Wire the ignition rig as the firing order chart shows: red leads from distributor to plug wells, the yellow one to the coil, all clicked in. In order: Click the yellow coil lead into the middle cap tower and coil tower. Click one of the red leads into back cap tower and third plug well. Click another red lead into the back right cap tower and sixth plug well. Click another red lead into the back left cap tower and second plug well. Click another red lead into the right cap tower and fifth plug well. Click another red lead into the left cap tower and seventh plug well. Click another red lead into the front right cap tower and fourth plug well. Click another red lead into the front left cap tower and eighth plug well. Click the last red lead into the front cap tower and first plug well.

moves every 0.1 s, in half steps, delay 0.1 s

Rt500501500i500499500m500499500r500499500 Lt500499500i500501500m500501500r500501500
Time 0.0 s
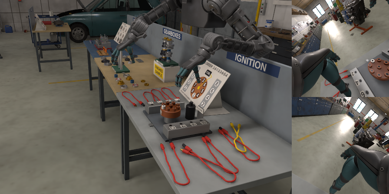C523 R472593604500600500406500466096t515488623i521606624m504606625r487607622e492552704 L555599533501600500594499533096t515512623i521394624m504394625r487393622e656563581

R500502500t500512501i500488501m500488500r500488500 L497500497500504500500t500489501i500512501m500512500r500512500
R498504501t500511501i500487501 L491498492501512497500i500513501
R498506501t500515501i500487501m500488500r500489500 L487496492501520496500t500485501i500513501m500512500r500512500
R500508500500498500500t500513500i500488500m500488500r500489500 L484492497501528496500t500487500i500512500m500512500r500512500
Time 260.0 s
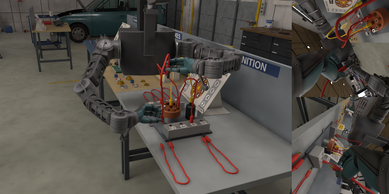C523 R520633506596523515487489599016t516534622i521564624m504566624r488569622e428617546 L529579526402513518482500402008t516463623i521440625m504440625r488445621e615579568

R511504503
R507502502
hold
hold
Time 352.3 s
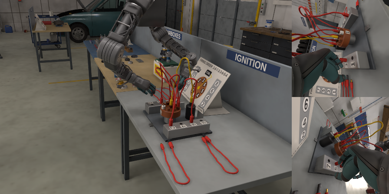C523 R558639623455589490483481403029t515525624i521569625m504569625r488569622e531570722 L509645609538578550415509552025t515473624i521433625m504433625r488433621e463562525

R504498501503534478500 L517514572477474512500
R505498503503534478500 L519516572476472510500
R505500503503536478500 L523518570476472510500e505536559
R505500503501536479500 L525518570474472511500
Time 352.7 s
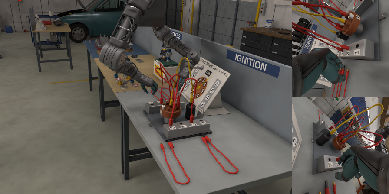C523 R559639624469595502458488410029t515525624i521569625m504569625r488569622e536568719 L512648624523588541406509533025t515473624i521433625m504433625r488433621e464570536

R503502503499536479500 L527518569473472509500
R505502503499536479500 L530518566473472509500
R505504503498536482500 L535518562473472507500
R508504504498536482500 L538518559473472507500
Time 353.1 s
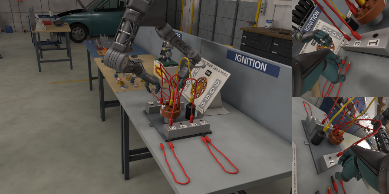C523 R561640625484599507435495424029t515525624i521569625m504569625r488569622e540565717 L518652637511596527401508513025t515473624i521433625m504433625r488433621e468577550

R506506506496536482500 L540518557472472505500
R506506506494538481500 L545518553472472505500
R505510509493538484500 L551520546470474506500
R509510510491536484500 L557520540470474504500
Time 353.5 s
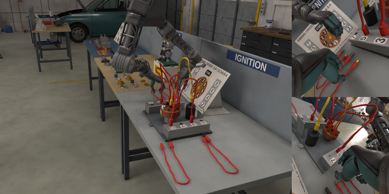C523 R562641626499600505418502443029t515525624i521569625m504569625r488569622e543563715 L527657647505600508400505493025t515473624i521433625m504433625r488433621e477582563

R510514511491536484500 L565520531472474503500
R511516513489536485500 L571518519473476502500
R511518515487532485500 L578518502477480501500
R514520517487528487500 L578514489483486499500
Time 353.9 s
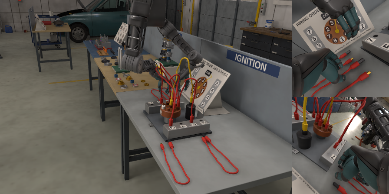C523 R565645629510599496407508465029t515525624i521569625m504569625r488569622e544562716 L541660650503599490403501476025t515473624i521433625m504433625r488433621e488585572

R511518515493518492500 L567510480492492501500e534504500
R509514510 L551506477
L530504482
hold
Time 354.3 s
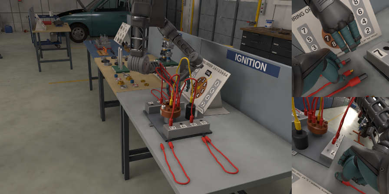C523 R567647631513599492405510472029t515525624i521569625m504569625r488569622e544562716 L552662646504599486404499472025t515473624i521433625m504433625r488433621e494586572

R500500500
hold
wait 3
R501502502
hold
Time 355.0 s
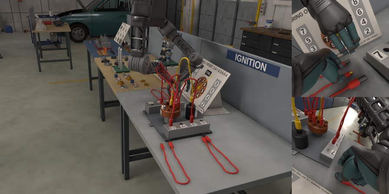C523 R567648631513599492405510472029t515525624i521569625m504569625r488569622e544562716 L552662646504599486404500472025t515473624i521433625m504433625r488433621e494586571

hold
hold
L503512497500498500500
L504524494
R502500499 L502528493500498500500
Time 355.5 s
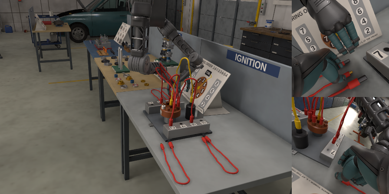C523 R567648631513599492405510472029t515525624i521569625m504569625r488569622e544562716 L553664645504599486404500472025t515473624i521433625m504433625r488433621e494586571

L499522496
L492516496
L490512495
L494512496
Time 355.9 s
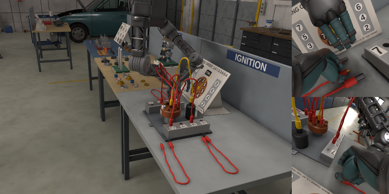C523 R567648631513599492405510472029t515525624i521569625m504569625r488569622e544562716 L552668644504599486404500471025t515473624i521433625m504433625r488433621e494586571

L504512499
L509510501
L506508500
hold
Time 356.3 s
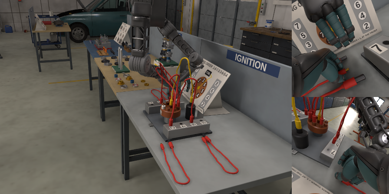C523 R567648631513599492405510472029t515525624i521569625m504569625r488569622e544562716 L553670644504599486404500471024t515473624i521433625m504435624r488433621e495586572

L499504498
Lm500498501
Lm500497501
hold
Lt500495500i500504500m500503501r500504500
L499506498
Lt500495500i500504500r500504500
L495508497t500495500i500504500m500504501r500504500
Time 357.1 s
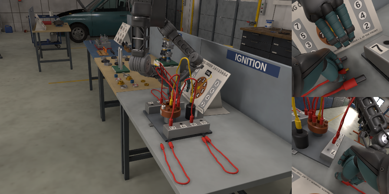C523 R568648631513599492405510472029t515525624i521569625m504569625r488569622e544562716 L553670645504599487404500471017t515469624i521437625m504437625r488436621e495586572

Lt500496500i500504500m500504501r500504500
Lt500498500i500505500r500504500
Lt500495498i499502499m500499500r500505500
Lt501486495i499505498m500501499
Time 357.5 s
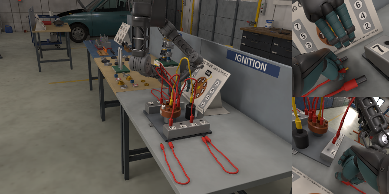C523 R568648631513599492405510472029t515525624i521569625m504569625r488569622e544562716 L553670645505599487404501471013t515468625i521440626m504440625r488440621e495586572

L492504496t502478492i499509496m500504498
L495496497t502478492i499512496m500506498
L497492497m500506498
hold
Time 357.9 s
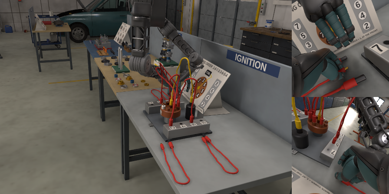C523 R567648631513599492405510472029t515525624i521569625m504569625r488569622e544562716 L552669644504599486404500471010t515464624i520439625m504439625r488443622e495586572

Lt502479492i500513495r500501500
Li500514495m500507498
hold
hold
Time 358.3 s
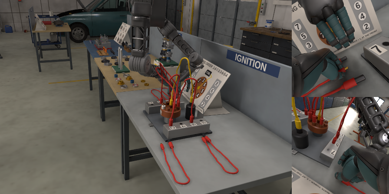C523 R567648631513599492405510472029t515525624i521569625m504569625r488569622e544562716 L552669644504599486404500471010t515464624i521439625m504439625r488443622e495586572

hold
L500498500
hold
L500498500
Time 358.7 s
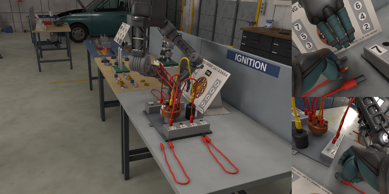C523 R567648631513599492405510472029t515525624i521569625m504569625r488569622e544562716 L552668644504599486404500471010t515464624i521439625m504439625r488443622e495586571

hold
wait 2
L492480501
L481460500499500498500
R499500503 L459452490499498498500
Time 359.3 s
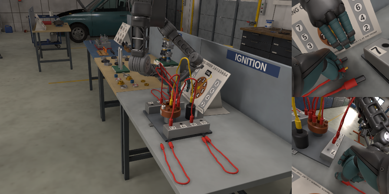C523 R567648631513599492405510472029t515525624i521569625m504569625r488569622e544562716 L551665644504599486404500471010t515464624i521439625m504439625r488443622e493586570

R495500510 L441458479
R488512540499500498500 L428472473e450492462
R481526569 L429486477
R479540583 L452496488501502502500
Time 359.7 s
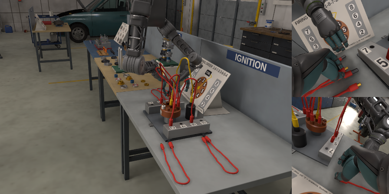C523 R565650638514599492405511472029t515525624i521569625m504569625r488569622e542562722 L538658640505599486404500470010t515464624i521439625m504439625r488443622e485584562

R481546569
R486546549 L501500497
R488540535501500502500
R493524517
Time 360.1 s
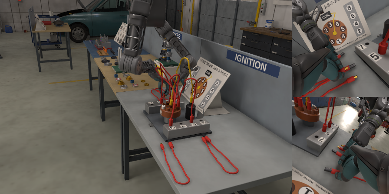C523 R562659649513599492405511472029t515525624i521569625m504569625r488569622e537563727 L536658639504599486404500471010t515464624i521439625m504439625r488443622e483584561

hold
hold
hold
hold
R500508500495488504500
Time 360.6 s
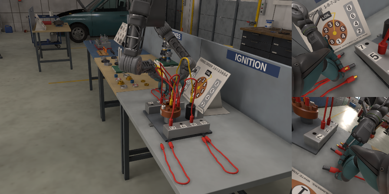C523 R562660650513599492405510472029t515525624i521569625m504569625r488569622e537563727 L536658639504599486404500471010t515464624i521439625m504439625r488443622e483584561

R502518499492476509500
R501526502491470511500
R501526497491472511500
R501528497492482507500
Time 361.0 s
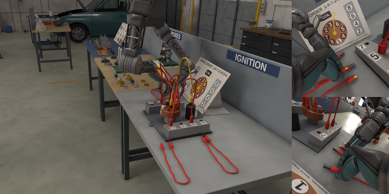C523 R562664650508599488411502455029t515525624i521569625m504569625r488569622e534566727 L536658639504599486404500471010t515464624i521439625m504439625r488443622e483584561

R501530496
R501526496
R501518496
hold
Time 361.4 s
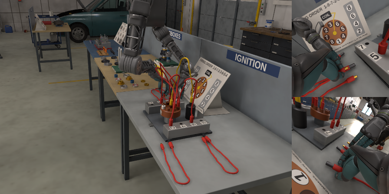C523 R562669649507599487412500452029t515525624i521569625m504569625r488569622e533568723 L536658639504599486404500471010t515464624i521439625m504439625r488443622e483584561

Rm500500501
hold
Rm500500502
hold
R503504501
hold
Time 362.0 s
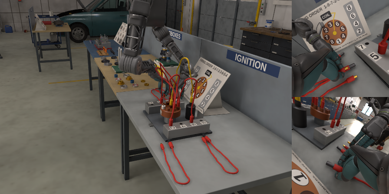C523 R562669649506599487412499452028t515525624i521569625m504568625r488568621e533568723 L535658639504599486404500471010t515464624i521439625m504439625r488443622e483584561

hold
Rm500501502
hold
Rm501502502
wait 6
Rm499503501
hold
hold
Rm500502502
hold
hold
hold
hold
Rt500504500i500496500m500496500r500495500
R500508500m500495500
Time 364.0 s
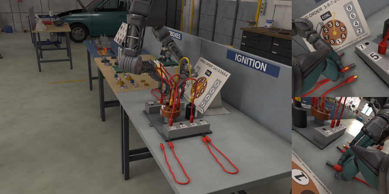C523 R562669649506599487412499452028t515526624i521568625m504568625r488568622e533568723 L536658639504599486404500471010t515464624i521439625m504439625r488443622e483584561

Rt500504500i500496500r500495500
Rt500504500i500496500m500496500r500495500
Ri500496500m500497501r500495500
Rt500504500i500496500m500497501r500495500
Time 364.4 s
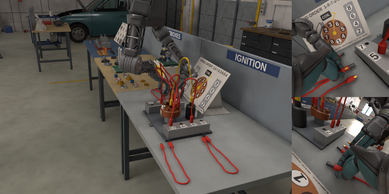C523 R562669648506599486412499452019t515530624i521563625m504563624r488562622e533568723 L535658639504599486404500471010t515464624i521439625m504439625r488443622e483584561

Rt500499500i500495500m500500501r500495500
R503504503502498499500t500501500i500499500m500502501r500498500 L498498501
R497496499501496502500t500509497i499495498m500499500r500499500 L484492507
R491484492499492504500t501519494i499491496m500496499 L466484513
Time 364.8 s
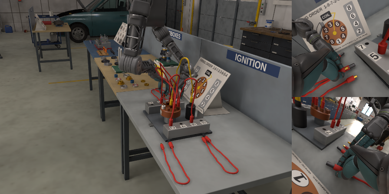C523 R562669648506599487413499451017t515530625i521561626m504563624r488557622e533568723 L535658639504599486404500471010t515464624i521439625m504439625r488443622e483584561

R484470484497486509500t502524491i499488495m500494498 L453478517
R485464480495478516500t502522492 L450476514
R487464479492472521500t501514496i500492498m500497499 L451478510501502497500
R485466480491470524500 L456480506503504495500
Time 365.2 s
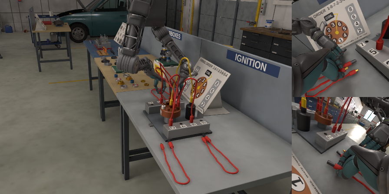C523 R559663645499599485419491441011t516535623i521560625m504561624r487558622e531568727 L526654642504599487404500471010t515464624i521439625m504439625r488443622e478583562

R483468480489470525500i500491497r500499500 L458482499504504494500
R486468482490470527500t501513496m501496499r500498500 L461484498506504494500
R487470481490470527500 L464486493508506493500
R488472483492470526500 L468486492510508492500
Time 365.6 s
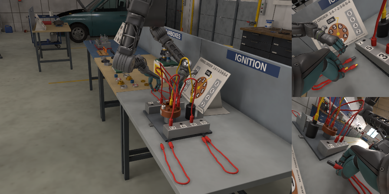C523 R556657641486596477437473427011t516535624i521560625m504561625r487557622e527569730 L518650643508599490404505474010t515464624i521439625m504439625r488443622e473581559

R489476485490470527500 L471488488510508492500
R488476483490472527500 L473488488510508491500
R490478482490472527500 L476488485511508490500
R490478482490472528500 L477490482511508490500
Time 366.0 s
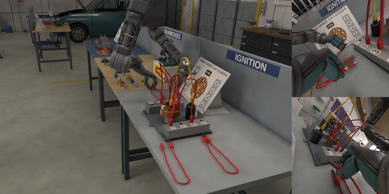C523 R553651637474591467458458419010t516535624i521560625m504560625r487556622e522571732 L512647641513599497403513480010t515464624i521439625m504439625r488443622e470579555

R488480483488472529500 L479492480511510490500
R488478483488472529500 L481492481513510489500
R489480485488474529500 L482492478516510491500
R490480482488474529500 L484492476516510491500
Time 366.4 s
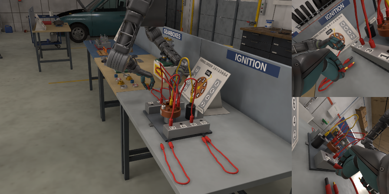C523 R550646633464581454484446417010t517535624i521561625m504560625r487556622e516572732 L508645637520598505403521488010t515464624i521439625m504439625r488443622e468577550

R492482482488474529500 L485492473515512489500
R491482484490474528500 L485494473517512488500
R491484484489476531500 L488494470519512487500
R490484482489476531500 L491494467519514487500
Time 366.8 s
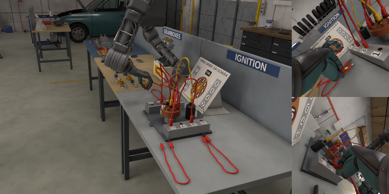C523 R548642629457568440514439422010t517535624i521561625m504560625r487556622e510574732 L505643631529594516405530500010t515464624i521439625m504439625r488444622e467575544

R491484480489476531500 L491494467519514487500
R490482482489478531500 L491496465521516487500
R492484482490478533500 L494496462523516486500
R491486480490478533500 L497496459525518486500
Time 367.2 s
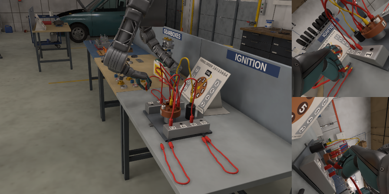C523 R546638626454554430536439429010t517535624i521561625m504560624r487556622e504576731 L504642625539589525408536513010t515464624i521439625m504439625r488444621e467572539

R491486480492478534500 L499496458527520485500
R493486479492480534500 L498496456529520484500
R494488481492482532500 L502496455530520484500
R496490480492484532500 L506496454531522486500
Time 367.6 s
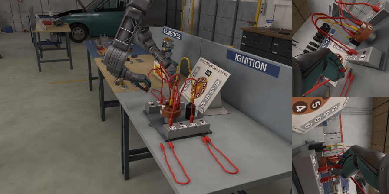C523 R545634621454537419562448441010t517535624i521561625m504560624r487556622e499578730 L504641616553576537416541535010t515464624i521439625m504439625r488444622e468570534

R496490482495484531500 L508496455531524486500
R498490482497486530500 L509498457529524486500
R499492484499488528500 L511498456529522484500
R501494483498490526500 L513496456529522486500
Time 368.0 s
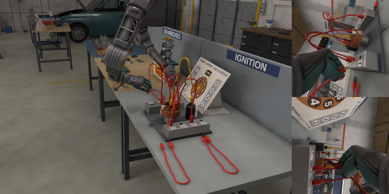C523 R544632617455525414577461449010t517535624i521561625m504560624r487556622e496579728 L507639607566562543427539556010t515464624i521439625m504439625r488444622e468568531

R503496484500492525500 L517496456531522486500
R503496484500492525500 L518496458531524486500
R506496485501492523500 L520496460529524486500
R506498487503494522500e494504489 L522496459529524486500
